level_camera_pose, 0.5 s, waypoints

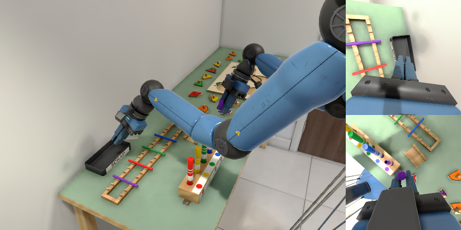R 180 557 897, -43 88 -18, -39 0 92, 17. L -199 594 765, -58 81 -2, -57 -39 72, 7. Base. Camera 707, -1 54 84, 100 1 0
R545639474457588482461500592017 L450648441442581498443461572007 B500500500

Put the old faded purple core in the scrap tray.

R545639474457588482461500592000 L433659436466593512418464545004
